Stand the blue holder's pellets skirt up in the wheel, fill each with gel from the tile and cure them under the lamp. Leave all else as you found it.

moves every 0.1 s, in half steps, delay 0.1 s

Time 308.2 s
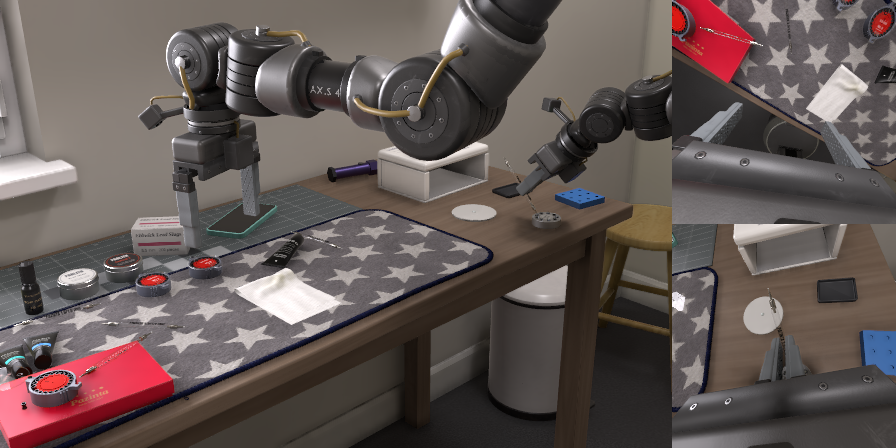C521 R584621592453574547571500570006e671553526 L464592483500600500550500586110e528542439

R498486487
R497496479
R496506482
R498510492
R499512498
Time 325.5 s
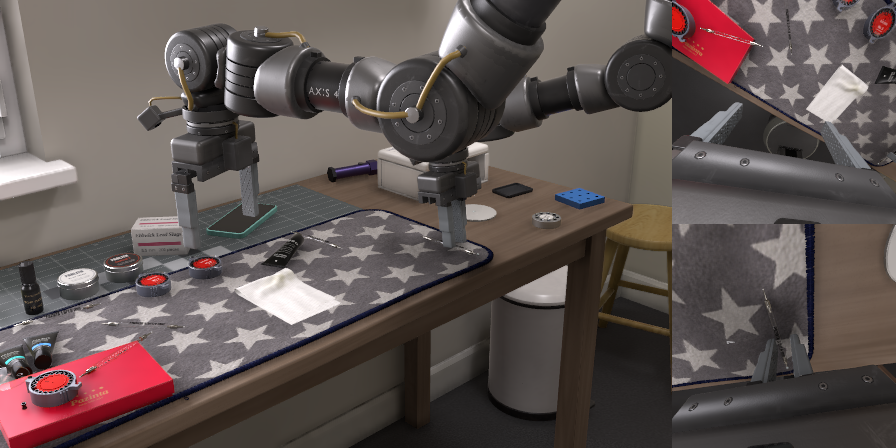C521 R550631558508599493572500570022e613556528 L464592483500600500550500586110e527542439

R600480558544504541532
R601476562548502543500
R601474562549502545500
R599472561549504545500
R600472560548504543500
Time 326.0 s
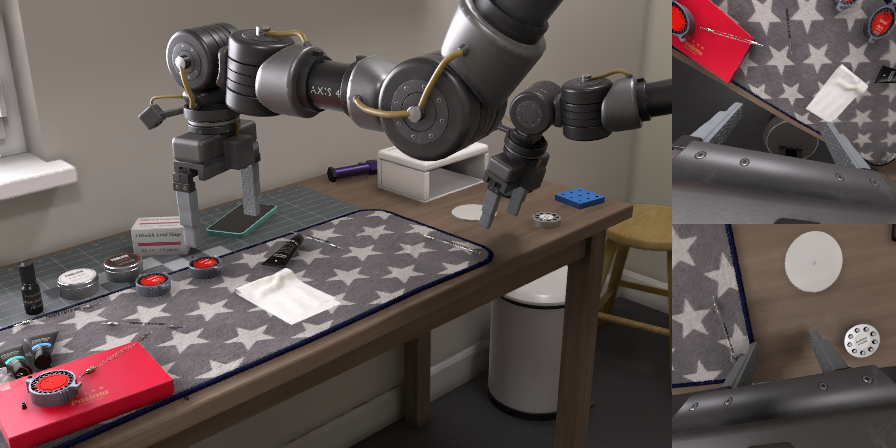C521 R572625571476593528574499568068e653558522 L464592483500600500550500586110e527542439

R597470557547504542500
R583474546537504535500
R561480535528502526500
R531490518516500514500
R512496507
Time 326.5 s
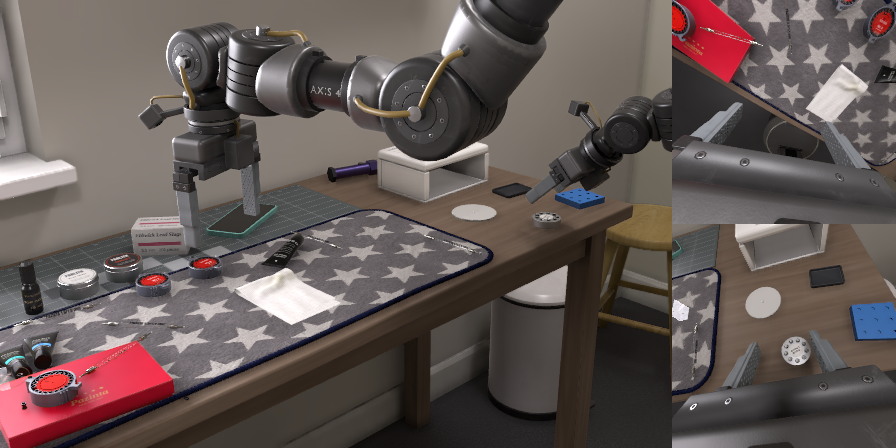C521 R592619583452568556576500565068e679549517 L464591483500600500550500586110e527542439

hold
R500500500
hold
R500510500
R500524500
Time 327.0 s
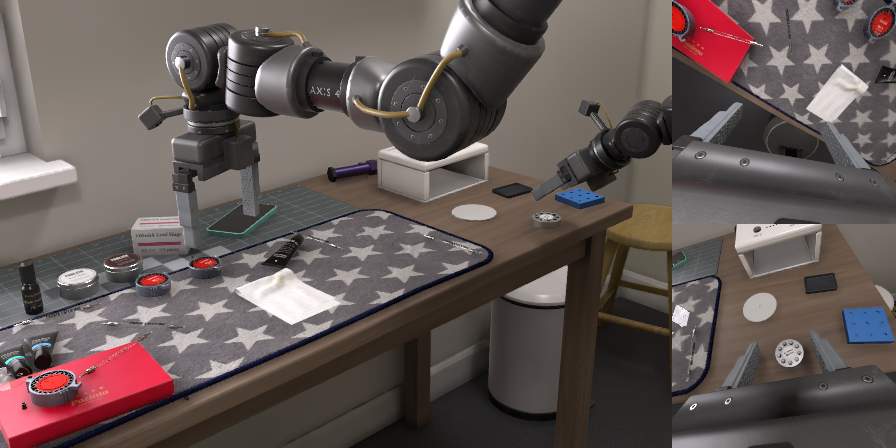C521 R594618584450565558576500565068e681549517 L464592483500600500550500586110e528542439

R500540500
R500550500
R500552500
R500546500
R500532500
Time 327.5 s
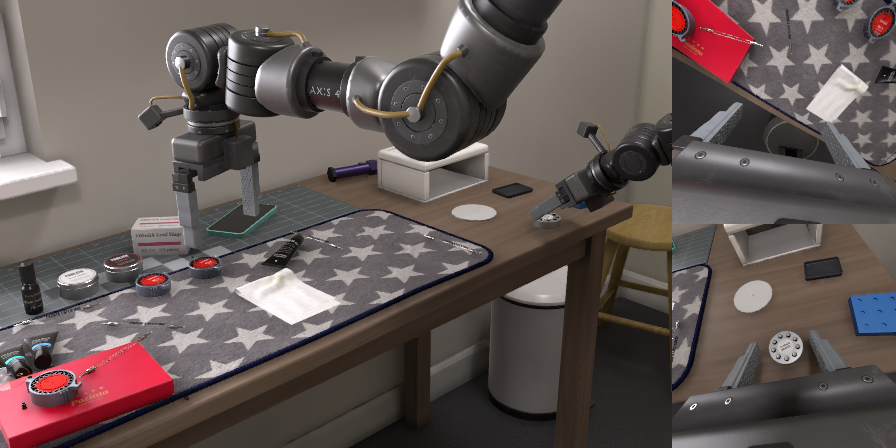C521 R594629584450565558576500565068e677551518 L464592483500600500550500586110e528542439

R501518497
R499506498
R500502500
hold
R500500500500500500476
R500500500
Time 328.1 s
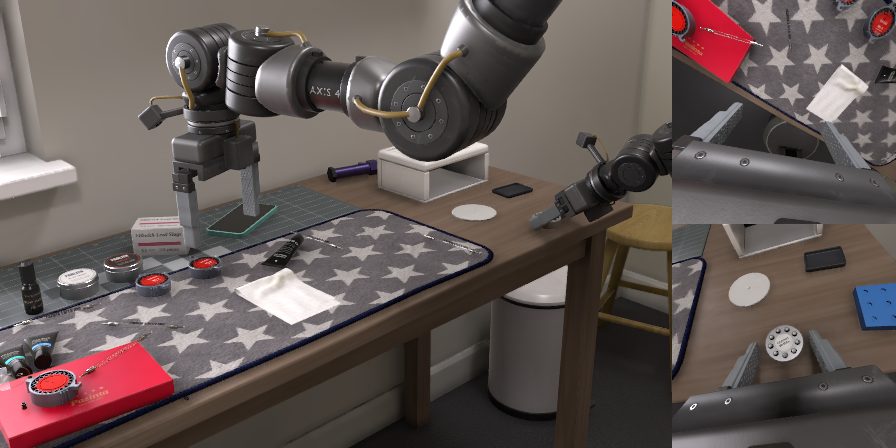C521 R594632584450565558576500565068e674552518 L464592483500600500550500586110e527542439

hold
hold
hold
hold
R502500499500500500490
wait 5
R493488512
R480476528
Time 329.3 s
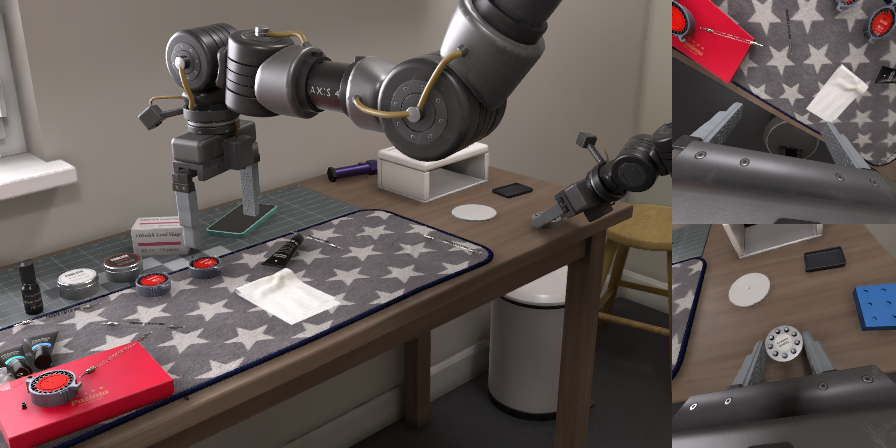C521 R594632584450565558576500565050e674552518 L464592483500600500550500586110e527542439

R460464555
R447464575e468510558
R438466588e458510569
R437468589e452510570
R437468586e450508567
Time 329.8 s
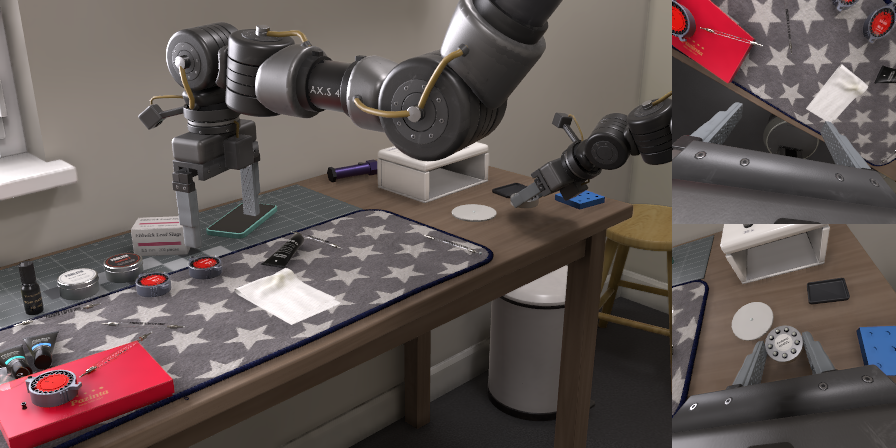C521 R584625598450565558576500565050e669553528 L464592483500600500550500586110e528542439

R441466584501500502500
R452472570
R462478554
R478488528
hold
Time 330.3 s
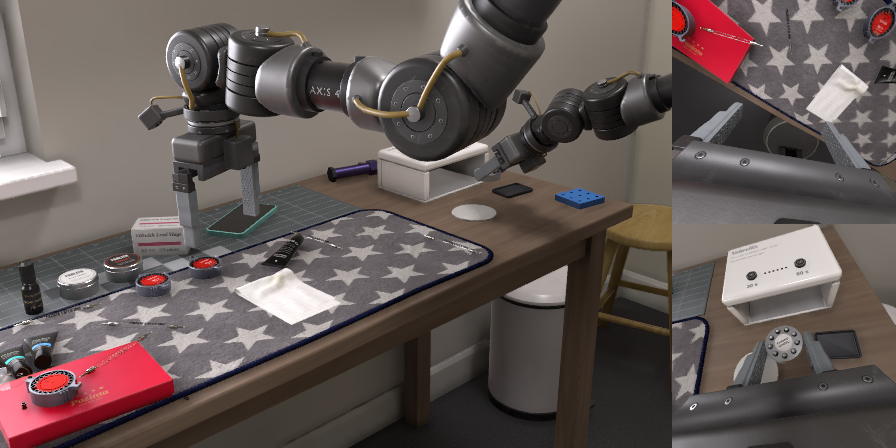C521 R571619616450564558576500565050e658554542 L464592483500600500550500586110e528542439

hold
R501496497
hold
R496502506
R489508519500502500500
